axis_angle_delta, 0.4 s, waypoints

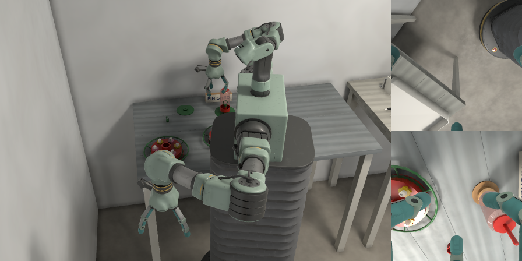R 222 -567 186, 0 0 -100, -54 -84 0, 72, tips 0 -44 146, 38 22 147, -38 22 146. L 303 421 317, 0 0 -100, 0 -100 0, 142, tips 0 82 147, 71 -41 147, -71 -41 147. Base. Camera 95 1287 1352, 10 -79 -61, -99 -11 -2

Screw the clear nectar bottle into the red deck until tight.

right position: -5.4 -8.3 2.9; rotation: 0.00 0.00 1.00 8.4; thumb: 0.0 -0.1 0.0; index: 0.0 0.1 0.0; middle: 0.0 0.1 0.0
left position: 0.0 0.0 0.0
base: 0.0 0.0 0.0
